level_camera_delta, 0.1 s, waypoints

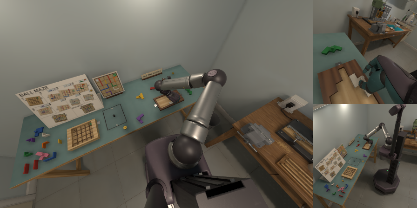R 164 740 529, 16 95 28, 89 -2 -46, 13, tips 15 27 124, 15 67 126, 7 44 74, -10 40 66, -21 39 59. Base. Camera 791, 0 84 54, 100 0 0

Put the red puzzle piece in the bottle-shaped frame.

R483465517500478500501t500500500i500500500m500499499r500499499l500501499
